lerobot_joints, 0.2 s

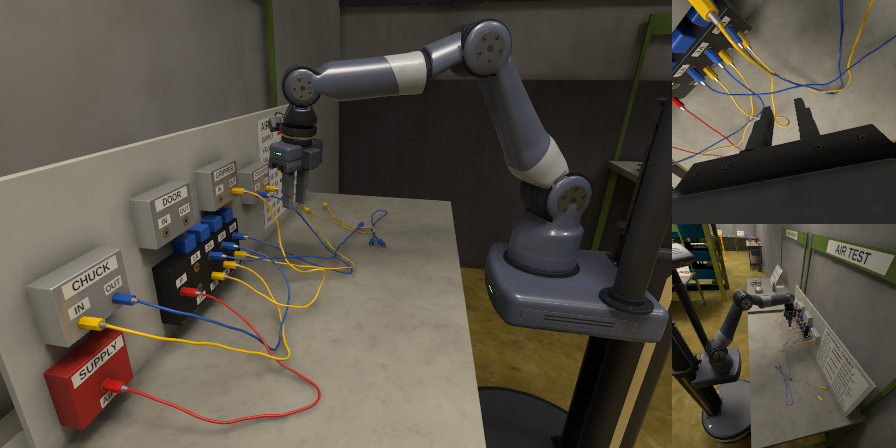R joints -22 42 53 -4 79 43, 601 196 206, 11 -4 -99, -35 -94 0, 30. Torso joints 505. Base. Camera 347 935 458, 20 -91 -37, -98 -22 0
{"j1.pos": -21.5, "j2.pos": 42.2, "j3.pos": 53.1, "j4.pos": -4.3, "j5.pos": 79.5, "j6.pos": 42.8, "grip.pos": 27, "t1.pos": 505.0, "forward.pos": 0.0, "left.pos": 0.0, "turn_left.pos": 0.0}

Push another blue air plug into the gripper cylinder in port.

{"j1.pos": -15.8, "j2.pos": 38.4, "j3.pos": 60.6, "j4.pos": -4.1, "j5.pos": 78.0, "j6.pos": 49.3, "grip.pos": 27, "t1.pos": 505.0, "forward.pos": 0.0, "left.pos": 0.0, "turn_left.pos": 0.0}
